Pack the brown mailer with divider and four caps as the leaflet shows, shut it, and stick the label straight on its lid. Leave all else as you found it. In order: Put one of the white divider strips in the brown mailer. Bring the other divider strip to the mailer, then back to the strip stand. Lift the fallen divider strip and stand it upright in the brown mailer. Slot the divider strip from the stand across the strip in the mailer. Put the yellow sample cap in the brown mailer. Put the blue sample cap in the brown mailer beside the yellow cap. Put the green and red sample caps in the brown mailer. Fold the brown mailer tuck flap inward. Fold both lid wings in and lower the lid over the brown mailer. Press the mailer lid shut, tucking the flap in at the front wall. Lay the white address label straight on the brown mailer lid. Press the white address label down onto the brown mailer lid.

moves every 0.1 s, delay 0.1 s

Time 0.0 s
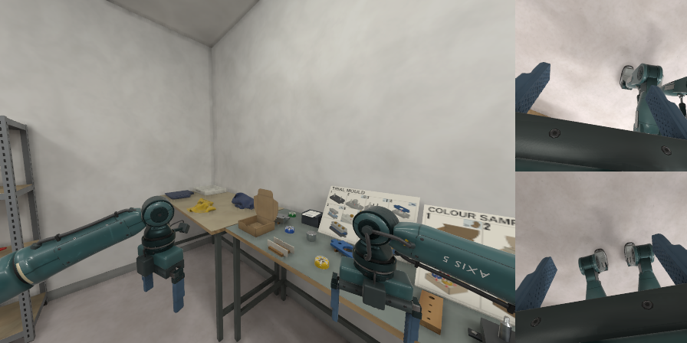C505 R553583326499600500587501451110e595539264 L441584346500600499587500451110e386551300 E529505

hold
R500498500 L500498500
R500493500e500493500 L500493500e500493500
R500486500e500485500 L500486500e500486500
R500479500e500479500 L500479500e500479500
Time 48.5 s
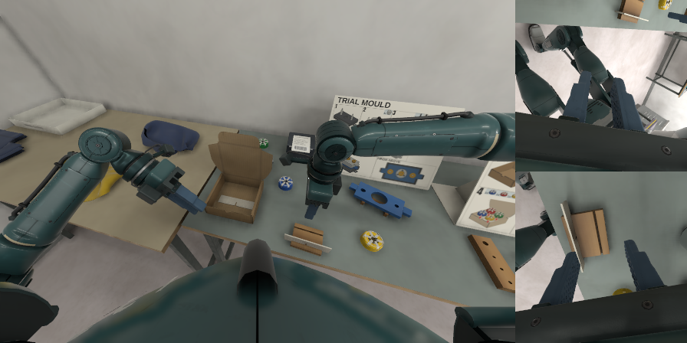C546 R533598316500600500526500597052e604529297 L465585305568571479567429478024e386581265 E500546

hold
hold
hold
hold
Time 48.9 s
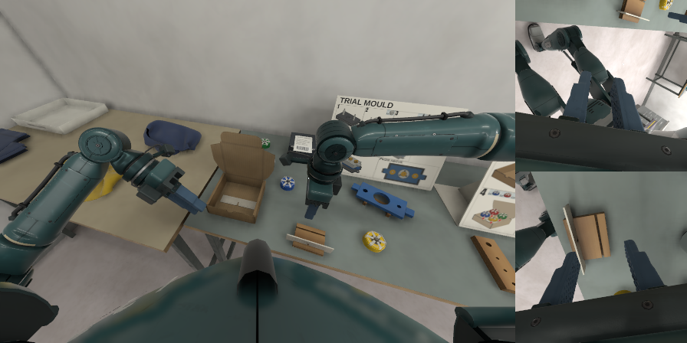C546 R533598316500600500526500597052e604529297 L465585305567571479567429478024e385581265 E500546

hold
hold
R481504509
R463508518
R454509522
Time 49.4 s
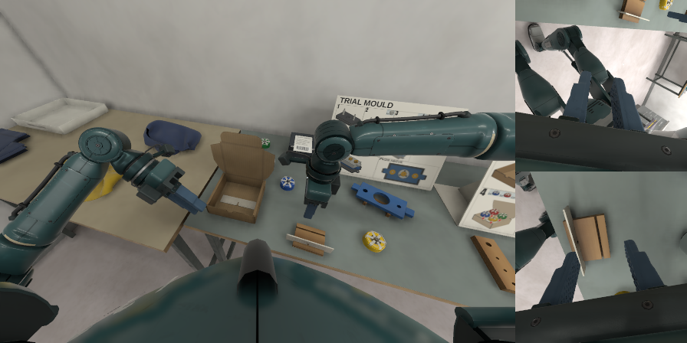C546 R530598318500600500526500597052e601529299 L465585305567571479568429478024e385581265 E500546

R454509522
R455509521e455506520
R454510522e453505517
R454509522501501500500
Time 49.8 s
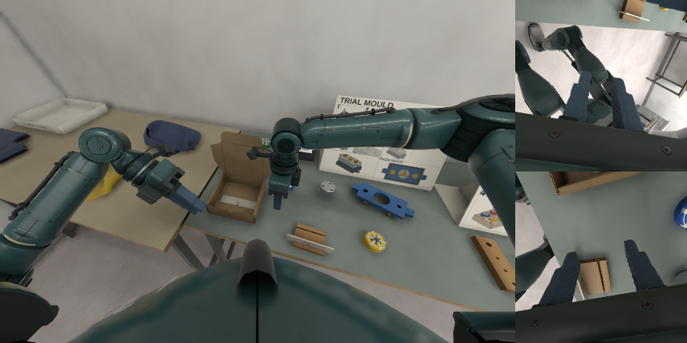C546 R513602326501600499526500597052e582533310 L465585305567571479568429478024e385581265 E500546

R455509521
R455509521
R455509522
R454509522
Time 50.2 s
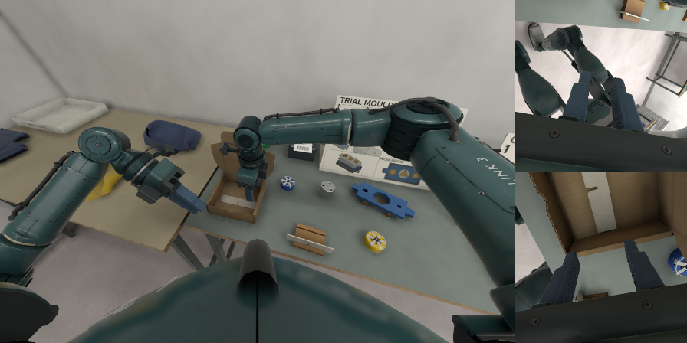C546 R491606336501600499527500596052e561536314 L465584305567571479567429478024e386581265 E500546

R458508521e451508495
R474505513
R490502505
hold
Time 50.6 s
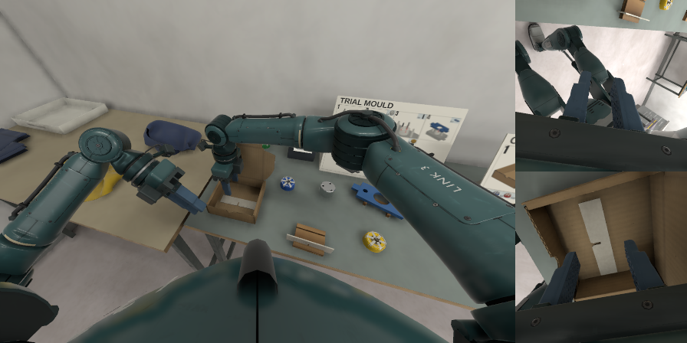C546 R475609343501600499527501596052e542541313 L465585305567571479567429478024e386581265 E500546

hold
hold
hold
R494510499500500501494
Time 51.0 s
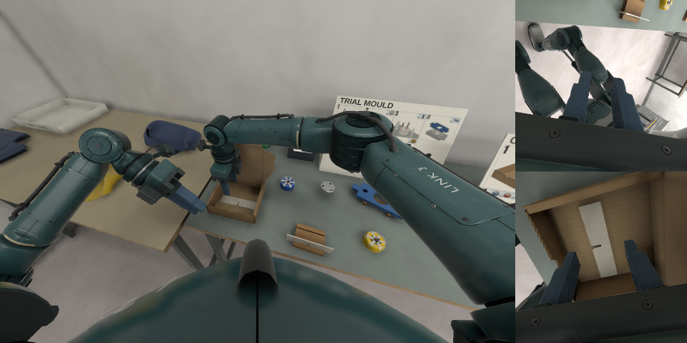C546 R474609344500600500527500596052e541541313 L465585305567571479567429478024e386581265 E500546

R489520498500499501500
R490526498
R495527500
R499528500
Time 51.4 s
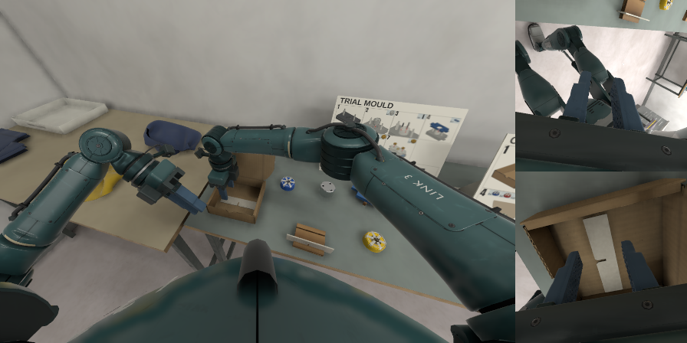C546 R471618343500600500526500597046e538545311 L465585305567571479567429478024e386581265 E500546

R500526500
R500516500
hold
R500500500
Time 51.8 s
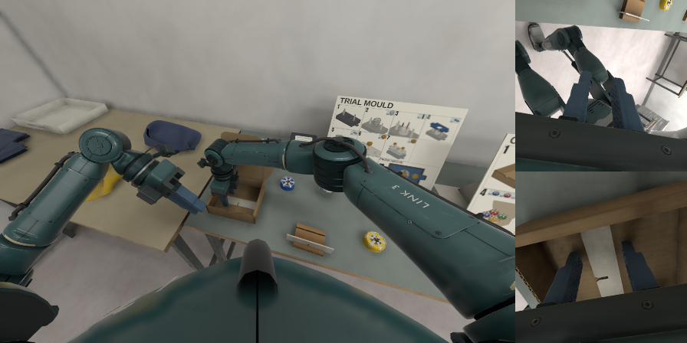C546 R471627343500600500526500597046e535551310 L465585305567571479567429478024e386581265 E500546

hold
hold
R500502500
R500504500
R500505500
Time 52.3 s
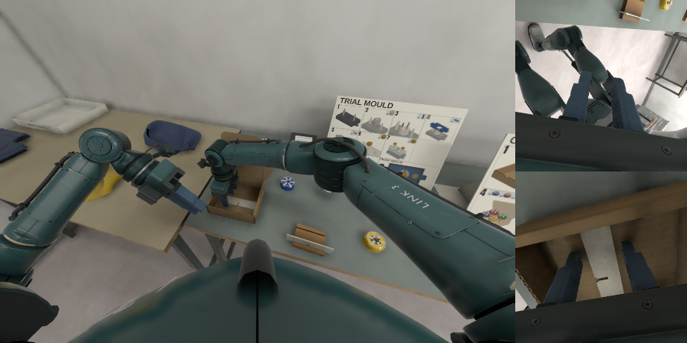C546 R471627343499600500526500597046e535551310 L465585305567571479567429478024e386581265 E500546

R500505500
R500505499
R500500500
hold
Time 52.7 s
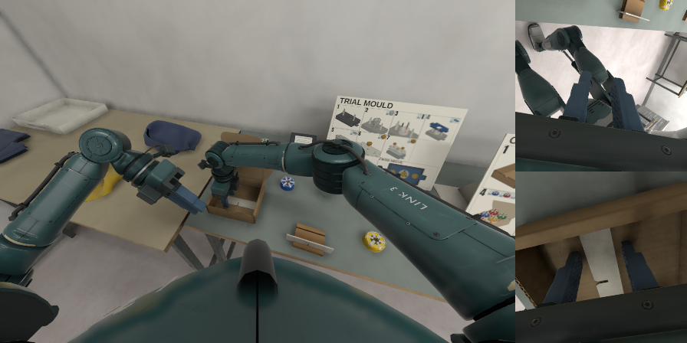C546 R471628343499600500526500597046e535552310 L465585305567571479567429478024e385581265 E500546

hold
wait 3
R500500500500500500496
hold
R500500499500500500496
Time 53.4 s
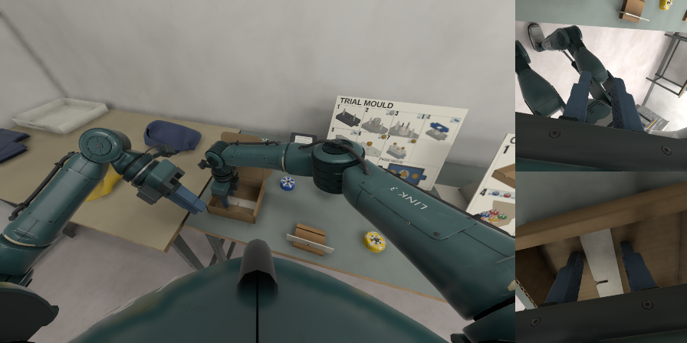C546 R471628343499600500526500597044e535552309 L465585305567571479567429478024e386581265 E500546

R500500499500500500496
R500500500500500500496
R500500501500500500496
R500500500500500500496
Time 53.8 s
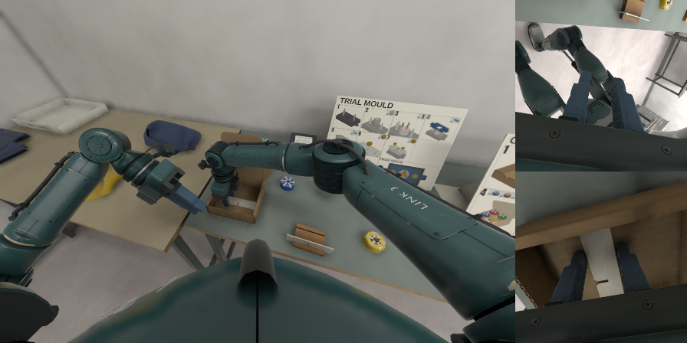C546 R471628343499600500526500597034e535552309 L465585305567571479567429478024e386581265 E500546

R500500500500500500496
R500500500500500500496
hold
R500500500500500500496
R500500500
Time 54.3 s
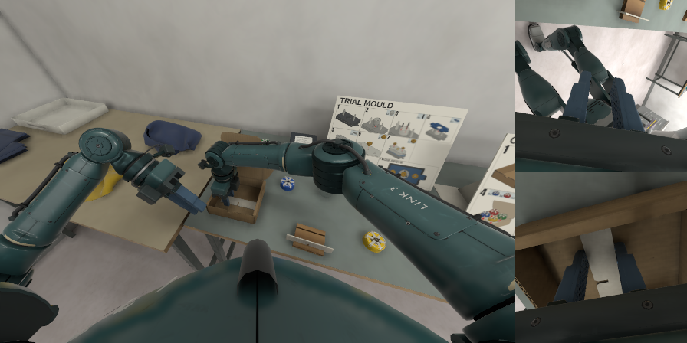C546 R471628343499600500526500597031e535552309 L465585305567571479567429478024e386581265 E500546

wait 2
R500495500
R500489500
R499480499
R499474497
R499468496
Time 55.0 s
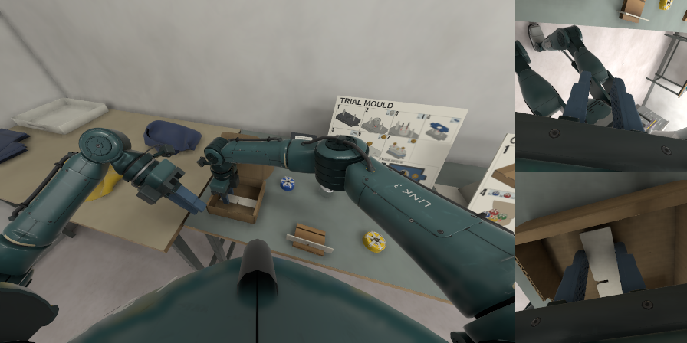C546 R470624343499600500526500597031e536550310 L465585305567571479567429478024e385581265 E500546

R500467495
R503470495499502501500e510481505
R507477494498506503500
R512486495497511505500
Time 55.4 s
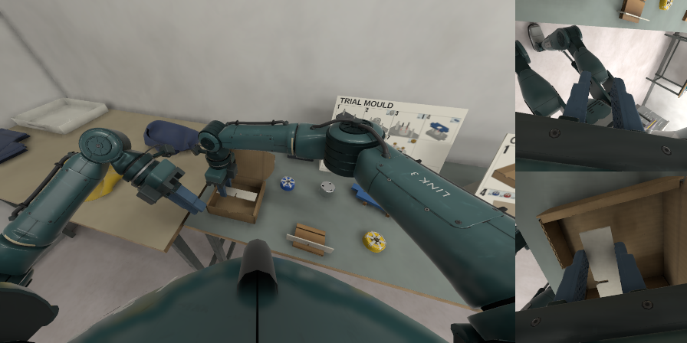C546 R471610341499600500527500596031e540542312 L465585305568571479567429478024e386581265 E500546

R516491494496515507500
R518495494495516508500
R518497493495516508500
R518497493495516508500
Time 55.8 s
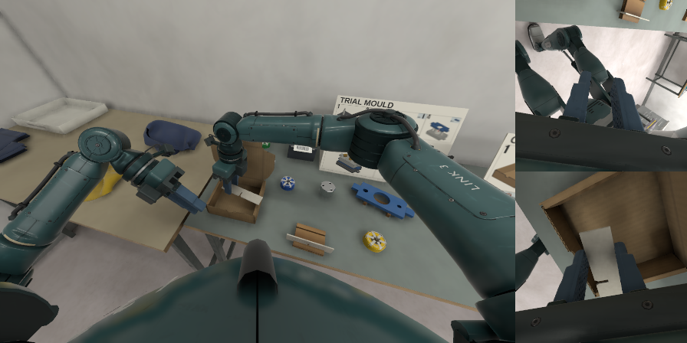C546 R477605338489599496545508589031e553541314 L465584305568571479567429478024e385581265 E500546

R518496494495516509500
R519496494495516509500
R519497494495517508500
R518497495495516508500
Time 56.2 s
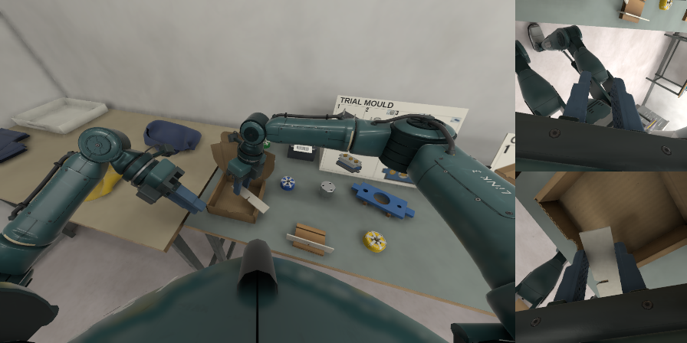C546 R485603336475597493563521575031e569543313 L465584305568571479567429478024e385581265 E500546

R518496495495516508500e533502490
R518496495495516508500
R518496495495516508500
R519496495495517508500
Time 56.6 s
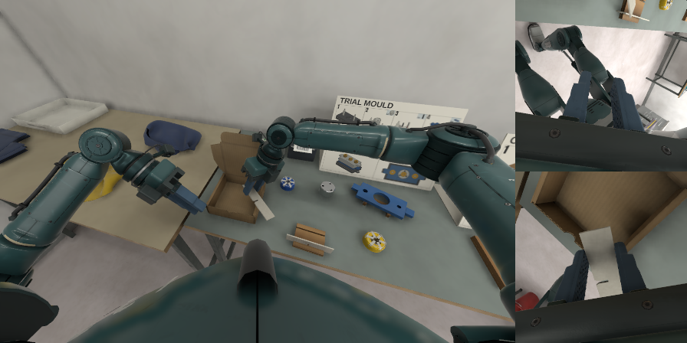C546 R492602334464593494574533559031e583545308 L465585305568571479567429478024e385581265 E500546

R518495495496516508500 L503500501
R518495495496516508500 L521500508
R519496496495516508500 L540501516
R520496496495516508500 L551501521
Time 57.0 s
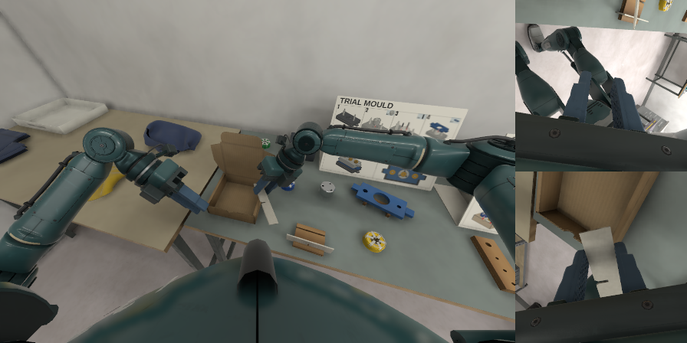C546 R501600332451587499582547534031e597547301 L469585306568571479567429478024e388582268 E500546

R519495496495516508500 L551501521500499500500
R518496495495516508500 L551501521
R519496496496516509500 L552501521
R519495497496516509500e524498475 L553501521500499500500
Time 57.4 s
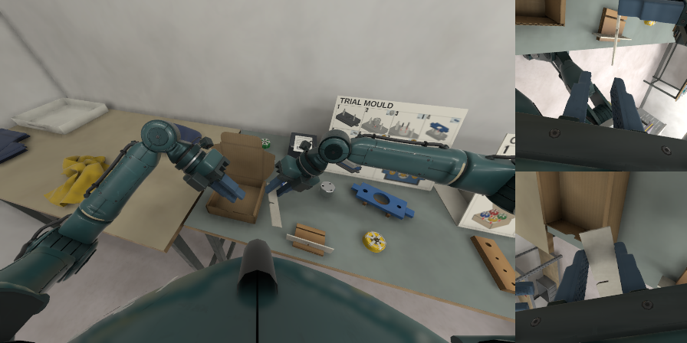C546 R509598330441581506581558510031e608549292 L490586315567571479568429479024e405585283 E500546

R519495497495516508500 L549500520
R519495496495516508500 L530500513
R518496496496515507500 L510500505
R511497497498509505500
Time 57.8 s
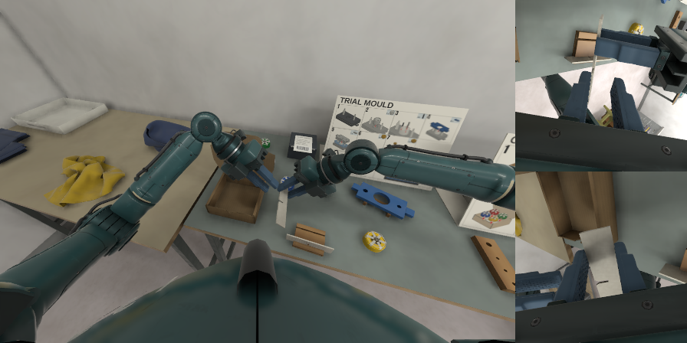C546 R517596329434573516572568487031e618548281 L509586322567571479568430479024e420583293 E500546

R504499499499503502500
hold
L500500500
L501501499
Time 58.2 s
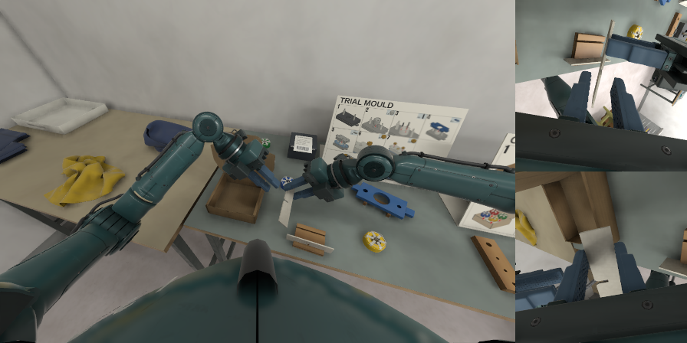C546 R521595328432571520568571480031e621547276 L509586322567571480568430479024e420584293 E500546

L506506496
L511511493
L513513492500499499500
L512513492
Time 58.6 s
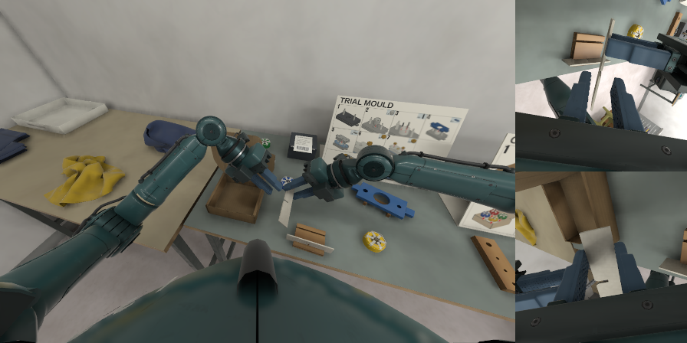C546 R521595328432571520568571480031e621547276 L511588321568571480568429479024e421585292 E500546

L511511494
L510510496
L509510498
L508509498
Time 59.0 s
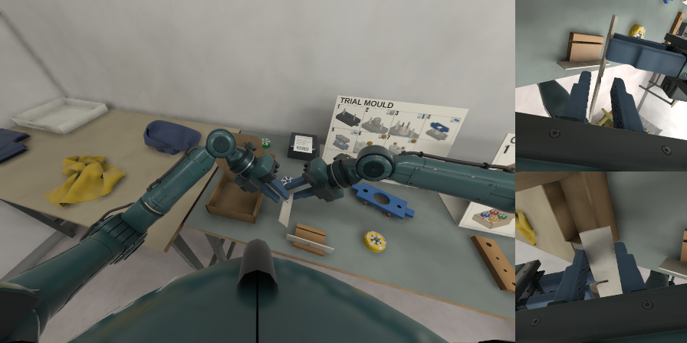C546 R520595328432571520568571480031e621547276 L516593318568570480567429480024e423588290 E500546

R500500500500501500500 L505505498
hold
L500500500
L500500500500500500496
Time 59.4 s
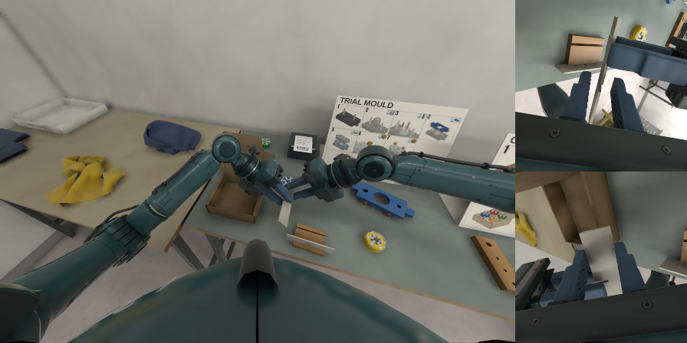C546 R520595328432571520568571480031e621547276 L518595318568570480567429480024e425589290 E500546

hold
L500500500500500500496
L500500500500500500496
L500500500500500500496
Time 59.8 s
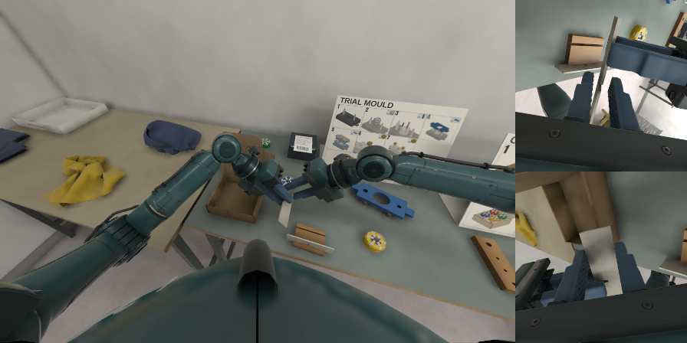C546 R520595328432571520568571480031e621547276 L519595318568570480567429480019e425589290 E500546

L500500500500500500496
L500500500500500500496
L500500500500500500497
L500500500500500500497
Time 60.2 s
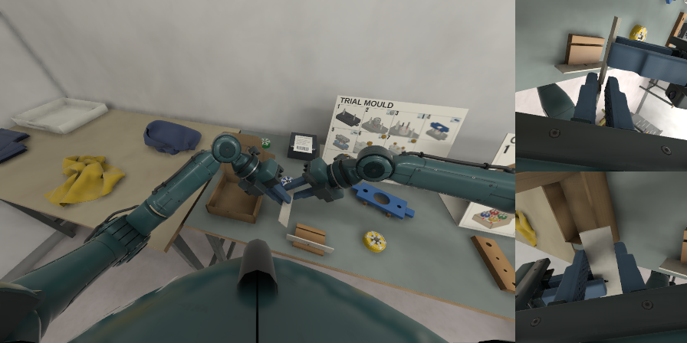C546 R521595328432571520568571480031e621547276 L519595318568570480567429480011e425589290 E500546

hold
L500500500500500500497
hold
hold
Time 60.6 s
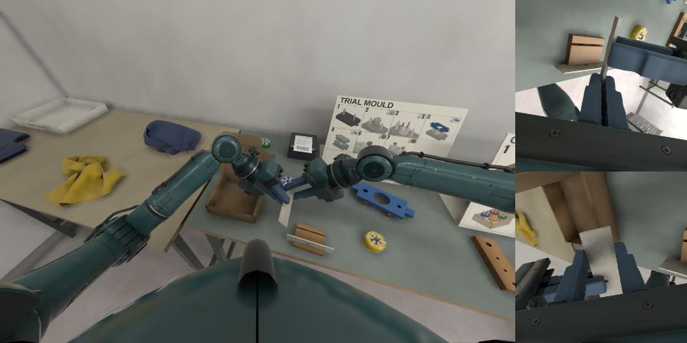C546 R521595328432571520568571480031e621547276 L518595318568570480567429480003e425589290 E500546

hold
R500500500500500500515
L500500500500500500505
hold
hold
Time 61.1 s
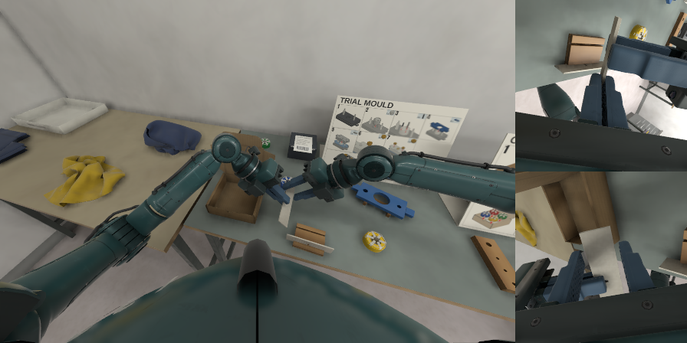C546 R521595328432571520568571480045e621547276 L518595318568570480567429480002e425589290 E500546

hold
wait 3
R504495499
R512487497
R520484494500499498500
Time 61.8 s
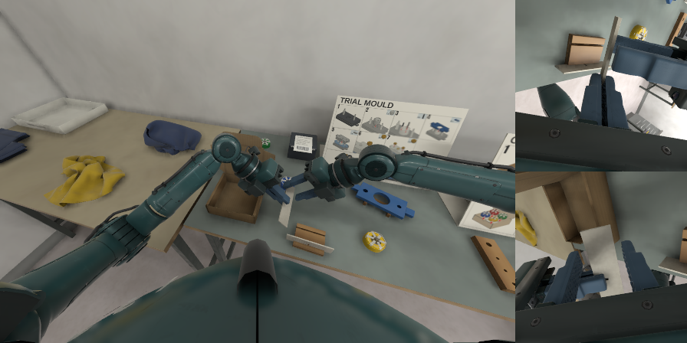C546 R522594328432571520568571480046e621547276 L518595318568570480567429480002e425589290 E500546

R525487491499497496500
R529496489498494493506 L499500501501501501500
R534504486496491489500 L498501502501503501500
R536509485495490487510 L494502503503506502500
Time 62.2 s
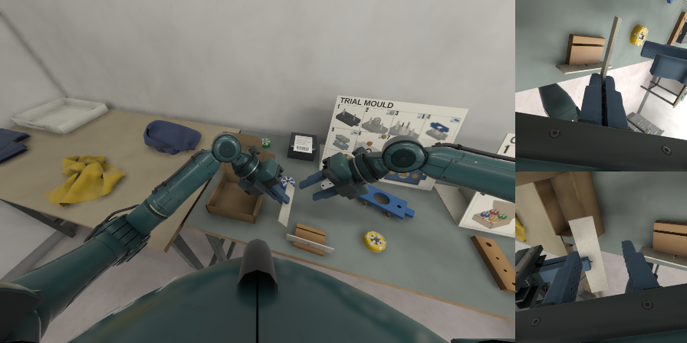C546 R533590324437576515574565483051e626543268 L518595318567571480568430479002e425589290 E500546

R538511486496489486500 L489503505506511503500
R538511486496489485505 L486504507508515504500
R538510485495490485500 L485505508508516505500
R539510485495490486504 L485505508508516505500
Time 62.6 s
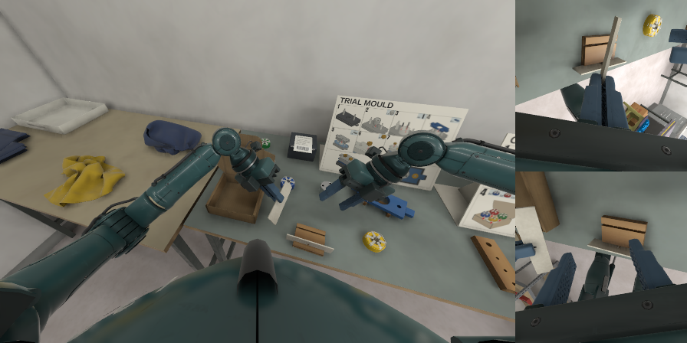C546 R549594317453588501588547492062e628541264 L514597320560576475565435461002e424585293 E500546

R538510486496489486500e503494493 L485505508508515505500
R539510486496489485505e502495494 L484505509509516505500
R538509486495490485500e502496495 L484505509509516505500
R538509485495490486505 L485504509508515505500
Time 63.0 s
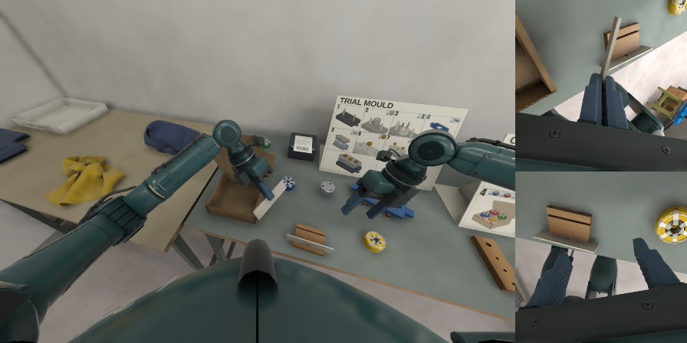C546 R566599311474596490596527504071e629539260 L507599324548583473558446439002e423581297 E500546

R539509486496489486500 L485504509508515505500
R539509486496489485504 L485505509508516506500
R539509486496490485500 L485505509509516505500
R530506489496492489500 L485504509509516505500
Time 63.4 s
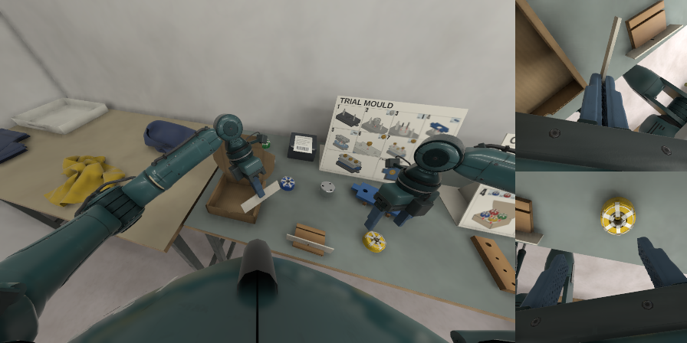C546 R583603305497598482598507518080e630538257 L500601328535590473545459421002e423576300 E500546

R514503495 L485504509508515505500
L485505510508515505500
L485505510508515505500e493485506
L484504510508516505500e491483506
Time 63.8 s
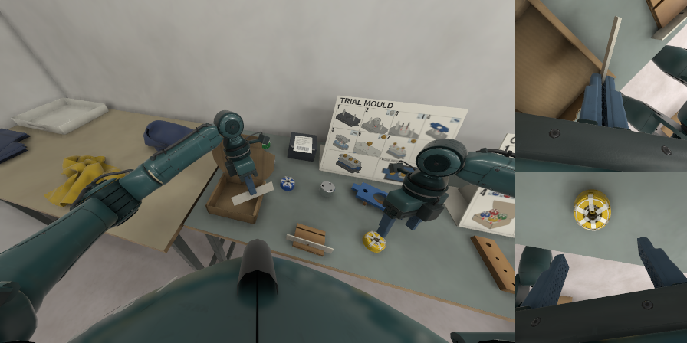C546 R588604303504598479597501523080e631538255 L494603332523595478528471408002e422572302 E500546

L484503510509516505500e493486505
L486504510509516505500
L485504510508516505500
L485504510508515505500
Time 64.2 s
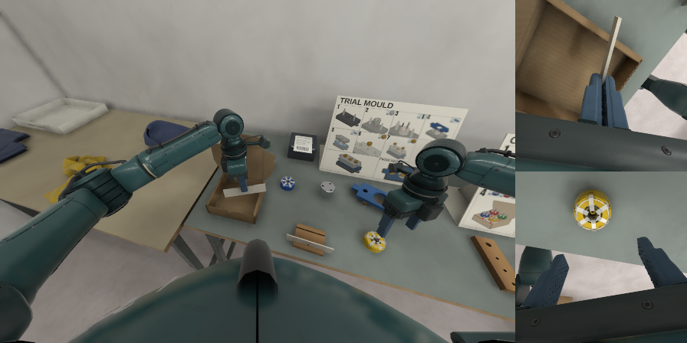C546 R588604303504598479597501523080e631539255 L488605336513598485509484402002e419566304 E500546

L485504511509515505500
L486504511508516505500
L486503511508516505500
L489503508506512504500
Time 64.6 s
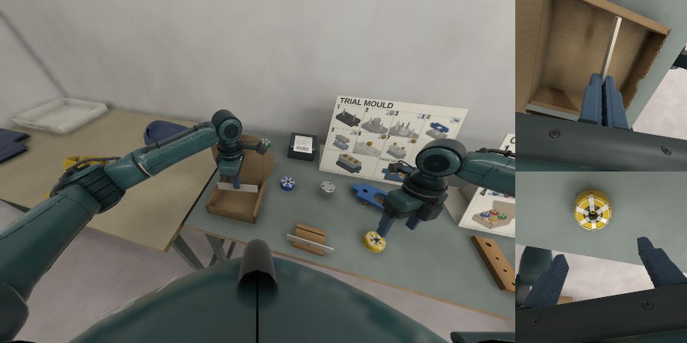C546 R588604303504598479597501523080e631539255 L481607341502600496484496401002e416564304 E500546

L494501504
L499500501501501500500
hold
hold
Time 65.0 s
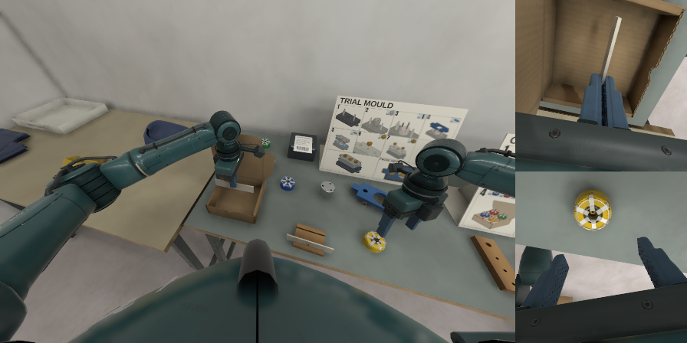C546 R588604303504598479597501523080e631539255 L479607342500600500476500403002e415562304 E500546

L504509501
L508517502500501500500
L507522502
L503524501
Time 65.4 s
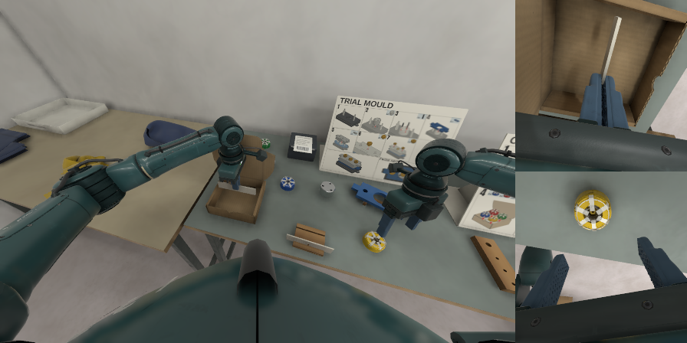C546 R588604303504598479597501523080e631539255 L481612343500600500475500403002e416564304 E500546

L500525500
L499523500
L500515500
hold
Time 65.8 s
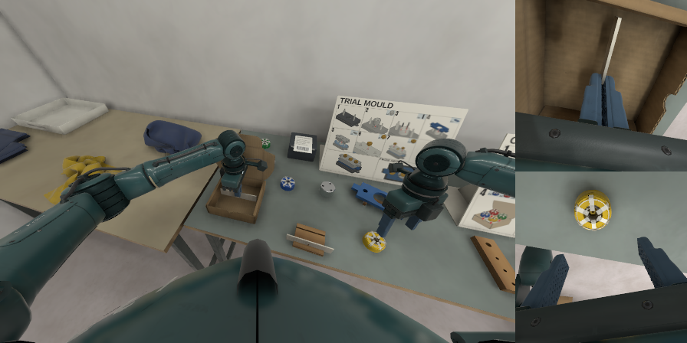C546 R588604303504598479597501523080e631539255 L481622343500600500475500403002e418568302 E500546

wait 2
L499501500
L499503500
L500505499
L500505499
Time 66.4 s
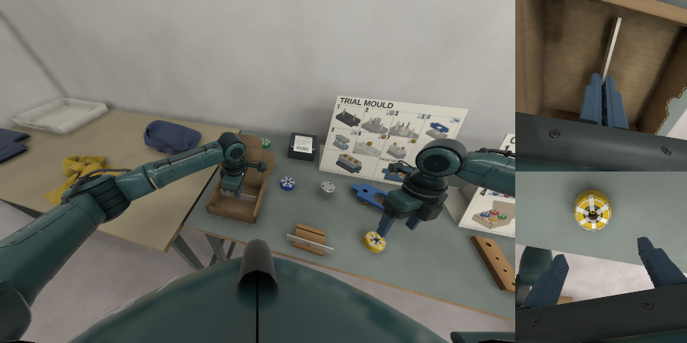C546 R588604303504598479597501523080e631539255 L481623343500600500475500403002e418569302 E500546

L500505500
L500505501
L500505500
L500499500
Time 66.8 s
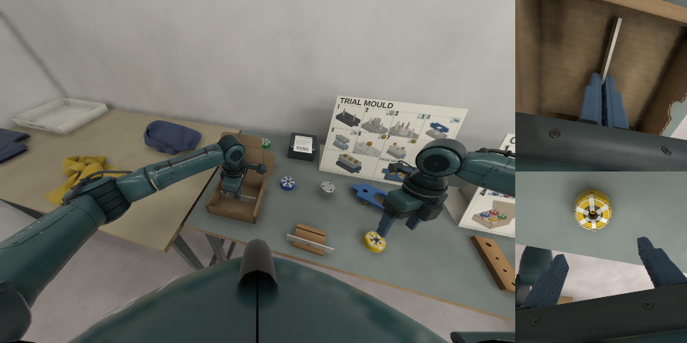C546 R588604303504598479597501523080e631539255 L481624343501600500475500403003e418570302 E500546

hold
hold
hold
L500500500
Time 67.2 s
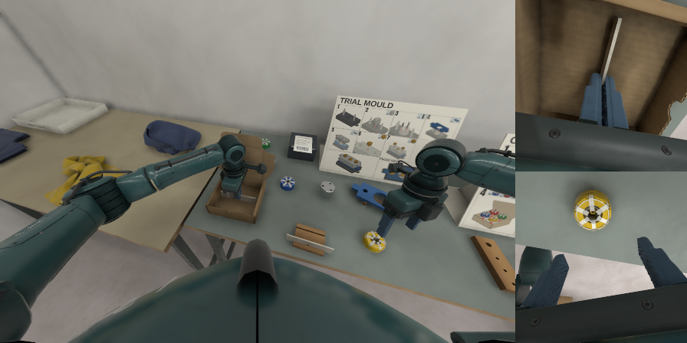C546 R588604303504598479597501523080e631539255 L481624343500600500475500403002e418570302 E500546

hold
L500500500500500500516
hold
hold
hold
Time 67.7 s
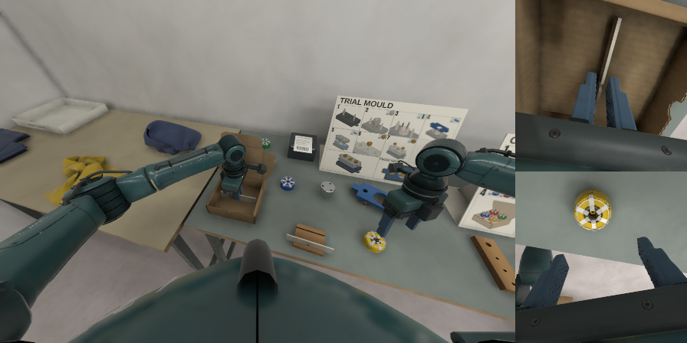C546 R588604303504598479597501523080e631539255 L481624343500600500475500403017e418570302 E500546

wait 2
L500495500
L500485500
L500473500
L501465500
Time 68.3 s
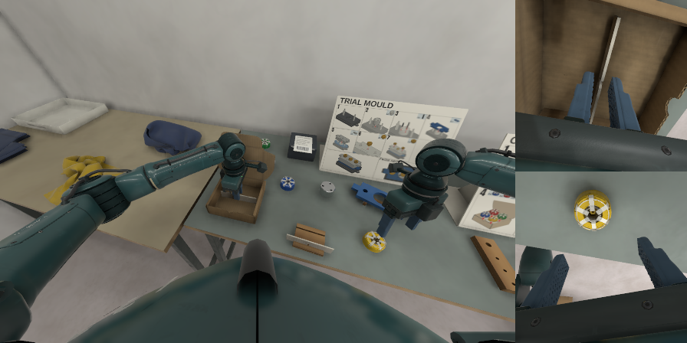C546 R588604303504598479597501523080e631539255 L481621343500600500475500403018e418568302 E500546

L507466496500501500500
L519478486500502500500
L529489478500503500504
L536496472499504500500
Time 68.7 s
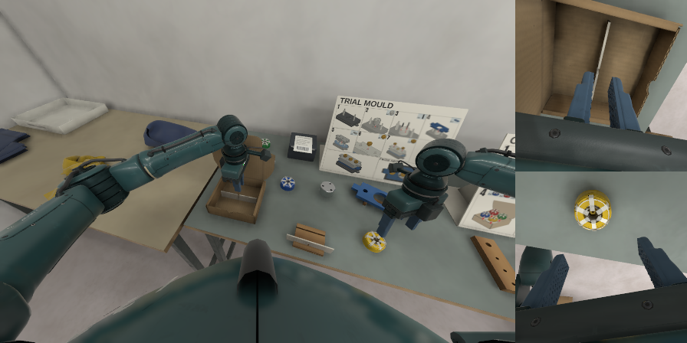C546 R588604303504598479597501523080e631539255 L483609342500600501474501403018e419564305 E500546

L539499469499504500503
L541501468500504500500
L540502468500504500500
L539501468e528494506
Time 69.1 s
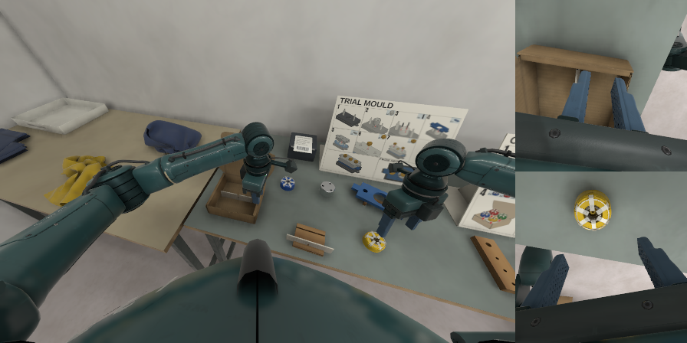C546 R588604303504598479597501523080e631539255 L499607330500600500469500405025e430566306 E500546

L538502467e529492505
L537502467e532498501
L538503466
L537503467
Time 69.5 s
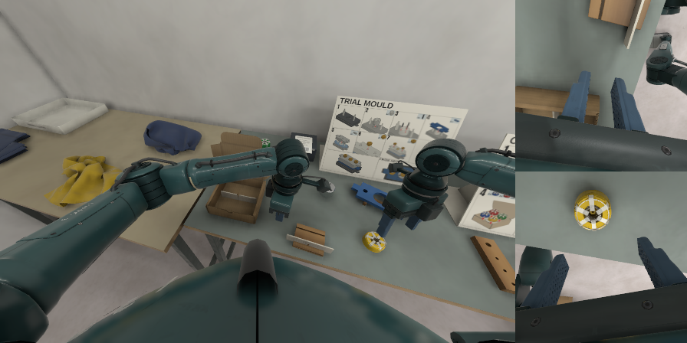C546 R588604303504598479597501523080e631539255 L517608314500600501466500406025e443565308 E500546

L530502473
L516501485
hold
hold
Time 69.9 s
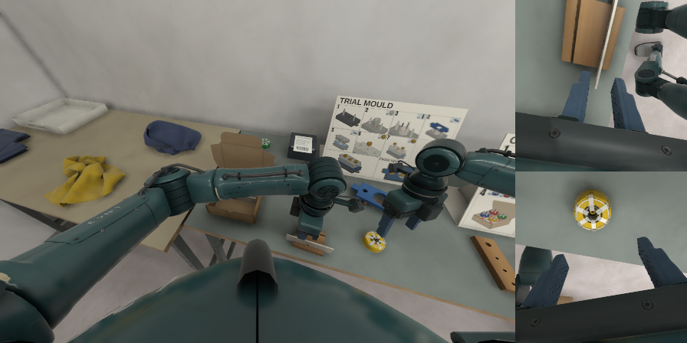C546 R588604303504598479597501523080e631539255 L529609303500600501467501406025e455567306 E500546

hold
L503514499499500500500
L505527499
L504528499
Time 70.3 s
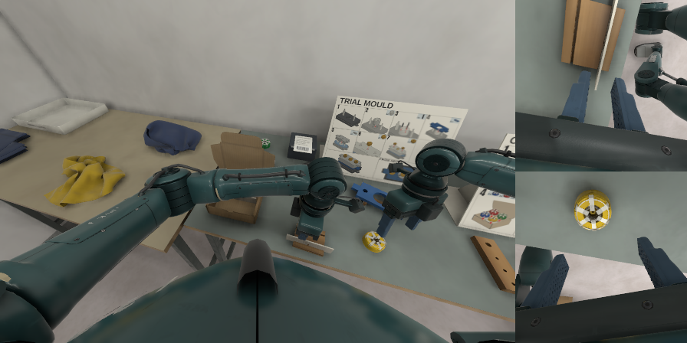C546 R588604303504598479597501523080e631539255 L529611303500600500467500406025e455568305 E500546

L502522500500500499500
L501519500
L500516500
L500510500
